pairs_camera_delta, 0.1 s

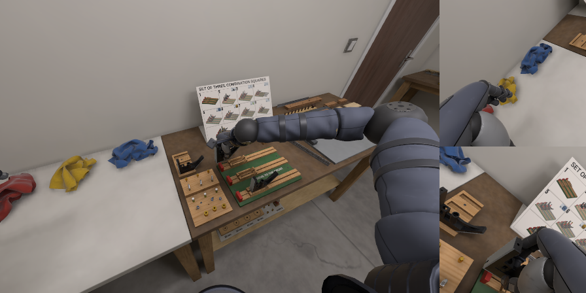R 16 33 650, -2 71 70, -42 -64 64, 13, tips 14 31 125, 23 59 126, 6 60 125, -10 42 56, -22 42 51. L -437 97 280, 0 74 68, 24 66 -72, 96, tips 15 12 123, 21 -106 124, 4 -106 125, -13 -107 122, -28 -104 102. Base. Camera 566, 0 -74 -68

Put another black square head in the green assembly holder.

R: position x=+47 y=+16 z=-3 rotation rx=-0.2 ry=+0.0 rz=-0.1 grip=-13 thumb thumb_x=+2 thumb_y=+15 thumb_z=-5 index index_x=-1 index_y=-8 index_z=-2 middle middle_x=+0 middle_y=-7 middle_z=-3 ring ring_x=+0 ring_y=+2 ring_z=-1 little little_x=+1 little_y=-1 little_z=+0 | L: position x=+0 y=+0 z=-1 rotation rx=+0.0 ry=-0.1 rz=+0.0 | base forward=+0 left=+0 turn_left=+0.0
